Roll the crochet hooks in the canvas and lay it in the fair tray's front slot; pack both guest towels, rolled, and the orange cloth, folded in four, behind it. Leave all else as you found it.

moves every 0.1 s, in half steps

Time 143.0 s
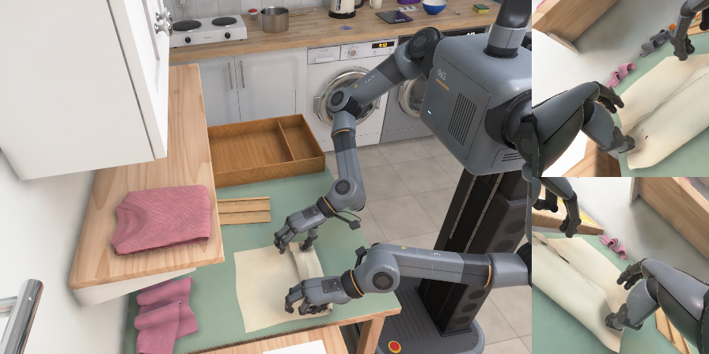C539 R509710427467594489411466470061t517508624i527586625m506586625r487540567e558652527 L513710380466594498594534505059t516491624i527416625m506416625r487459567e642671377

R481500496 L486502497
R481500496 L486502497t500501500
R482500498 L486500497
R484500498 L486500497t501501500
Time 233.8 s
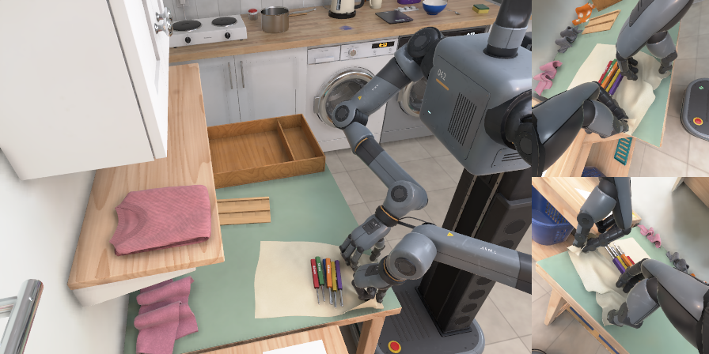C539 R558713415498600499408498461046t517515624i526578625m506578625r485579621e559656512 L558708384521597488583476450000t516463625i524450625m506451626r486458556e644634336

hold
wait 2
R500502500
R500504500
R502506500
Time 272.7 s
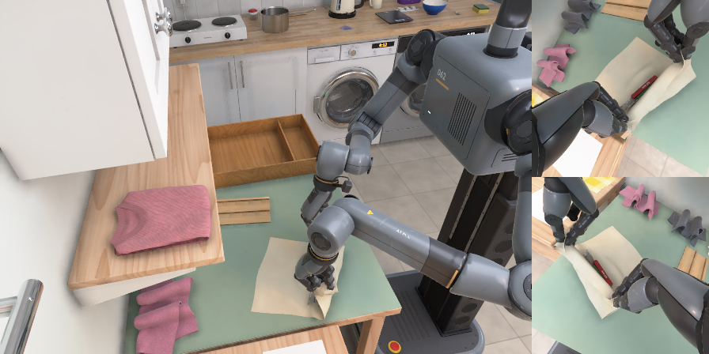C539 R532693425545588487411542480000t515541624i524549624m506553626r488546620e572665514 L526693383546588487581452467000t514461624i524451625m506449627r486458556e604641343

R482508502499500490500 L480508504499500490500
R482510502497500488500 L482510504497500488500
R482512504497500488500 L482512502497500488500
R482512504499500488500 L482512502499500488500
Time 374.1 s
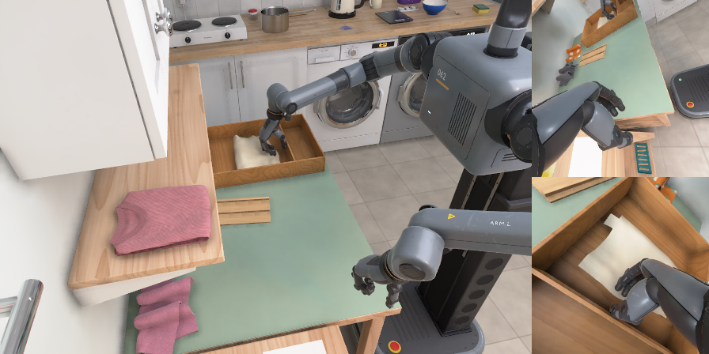C539 R501709548542590508411543483026t517526623i526570625m506568625r486568621e588639570 L553682369512598483557479421043t517483624i526423625m506424625r487460567e633589330

R492480499499500506500t500498500m500501500r500502500
R492478499499500506500i500499500m500501500r500501500
R488476499499500508500t500497500i500501500m500503500r500502500
R484474498499500510500m500502500
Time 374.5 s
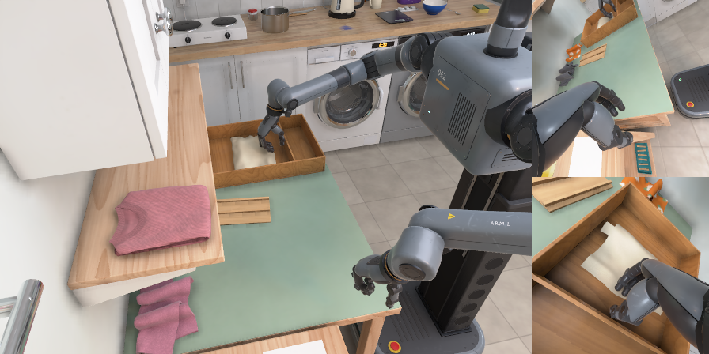C539 R498705547537593507409538482028t517524623i526570625m506569625r485569621e589638571 L553682369512598483557479421043t517483624i526423625m506424625r487460567e633589330

R477476496497500510500t500496500i500504500m500504500r500504500
R474482497497500510500
R471486495497500512500t500495500i500505500m500505500r500505500
R469488495497500512500t500496500m500504500r500504500
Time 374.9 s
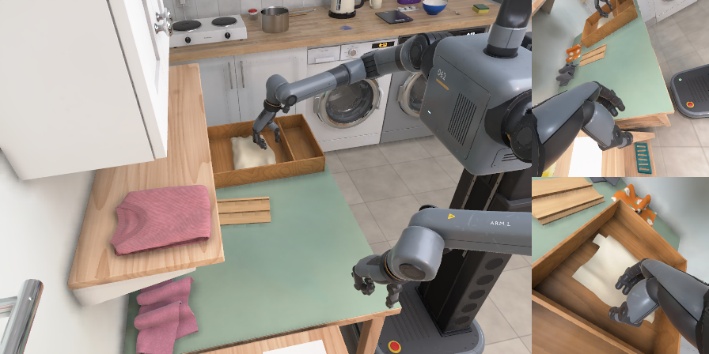C539 R493701546529595506406530482037t517520623i526574625m506574625r485574621e588638571 L553682369512598483557479421043t517483624i526423625m506424625r487460567e633589330

R467490495497500512500t500495500i500504500m500505500r500505500
R465490496499500512500t500495500i500504500m500504500r500504500
R467490495499500512500t500495500i500504500m500504500r500504500
R467490495497500512500t500495500i500505500m500504500r500504500
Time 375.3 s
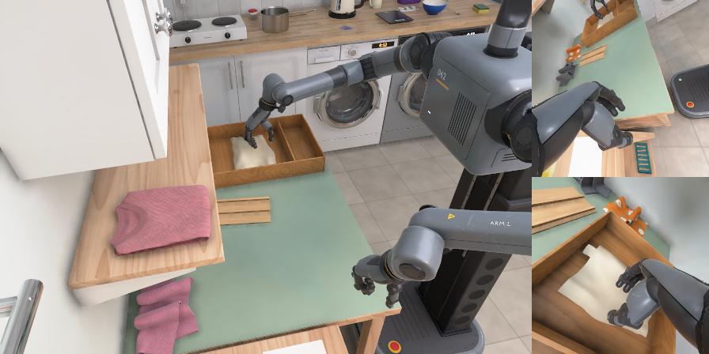C539 R485698545521598504404521481048t517514623i526579625m506579625r485579621e585639569 L553682369512598483557479421043t517483624i526423625m506424625r487460567e633589330

R467490493497500512500m500504500r500504500
R467490495497500512500t500495500i500505500m500505500r500505500
R469494495497500512500
R469500495497500512500t500495500i500505500m500505500r500505500
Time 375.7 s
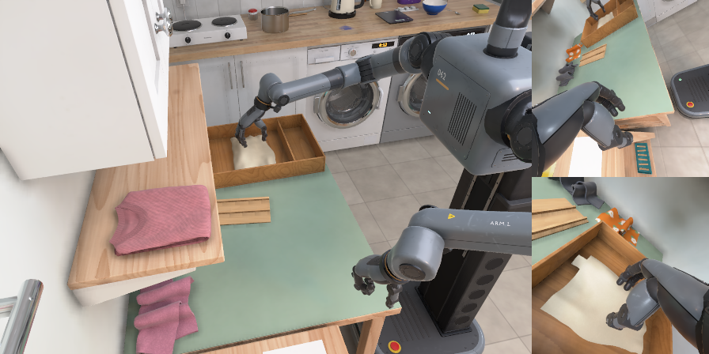C539 R478697544513599502403513481057t517510623i527584625m506584625r484584621e583641567 L553682369512598483557479421043t517483624i526423625m506424625r487460567e633589330

R469508495499500510500
R471512495499500510500t500496500i500503500m500504500r500504500
R473518495499500508500t500496500i500503500m500503500r500503500
R477522496499500508500i500503500r500503500
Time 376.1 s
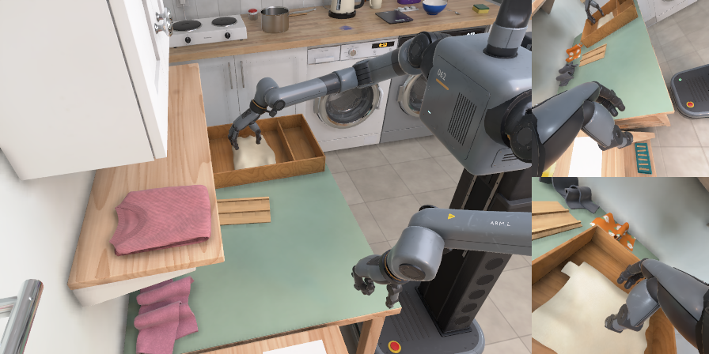C539 R471699543504600501402505481068t516505623i527589625m506589625r484589621e580643564 L553682369512598483557479421043t517483624i526423625m506424625r487460567e633589330

R481526496499500506500m500502500
R488530497
R492532497500500502500
R496528498
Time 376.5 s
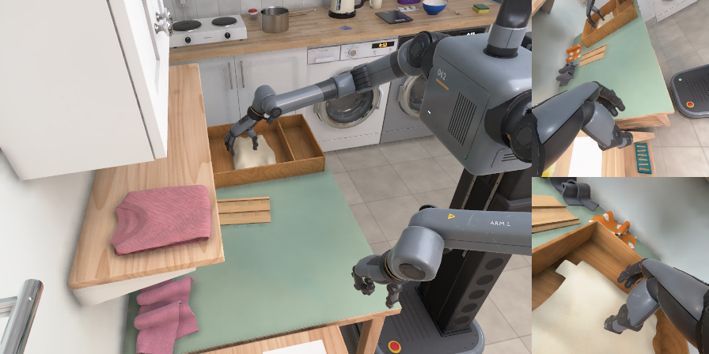C539 R467705542502600500402502481071t516503623i528590625m506591625r483591621e578646560 L553682369512598483557479421043t517483624i526423625m506424625r487460567e633589330

R500526500
R502520500
R502516500
R500512500
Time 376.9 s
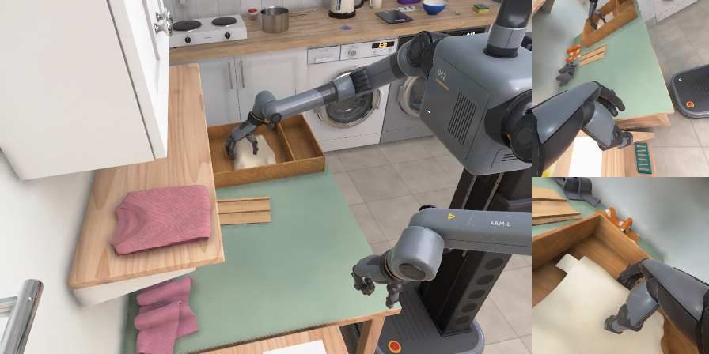C539 R467710542501600501402501481071t516503623i528591625m506591625r483591621e578648559 L553682369512598483557479421043t517483624i526423625m506424625r487460567e633589330

R500508500
R500504500
hold
hold
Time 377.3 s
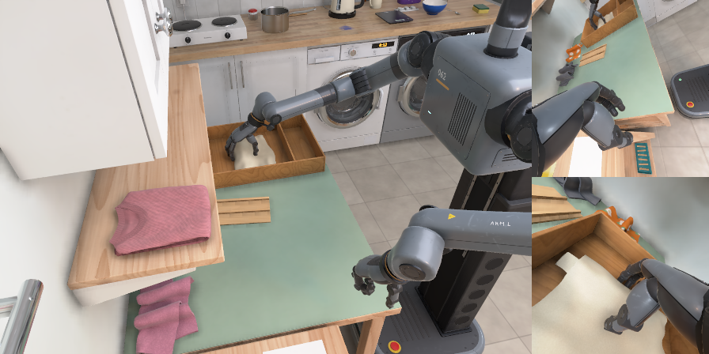C539 R467711542501600501402501481072t516502623i528591625m506591625r483591621e578648558 L553682369512598483557479421043t517483624i526423625m506424625r487460567e633589330

Rt501500501
Rt501502501i500498500m500498500r500498500
R502502502498502504500t500503501i500499500m500500499
R502502502497502508500t500508500i500497500m500499500r500495500
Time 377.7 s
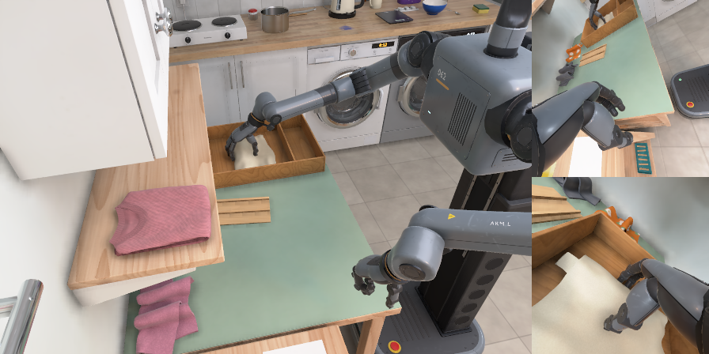C539 R467711542500600500402500481070t517503624i528590625m506590625r484590621e578648558 L553682369512598483557479421043t517483624i526423625m506424625r487460567e633589330

Rt500513500i500495501m500498500
R500506500t501515499i500493500m500497500
R500506500i499493500m500497500r500497500
Rt500513500i499492500m500496500r500495500
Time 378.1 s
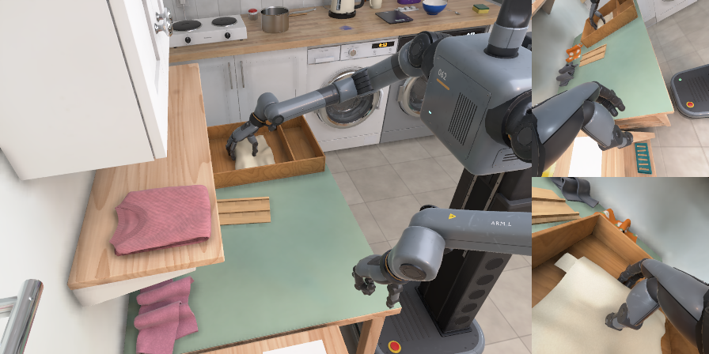C539 R467711542498600499402498482062t517509624i527587625m506588624r484588621e580649559 L553682369512598483557479421043t517483624i526423625m506424625r487460567e633589330

Rt500513499i499492500m500495500r501493500
R500506500t500513499m500495500
Rt500513499i499493500r500498500
Rt500513499i499492500m500495500r500498500
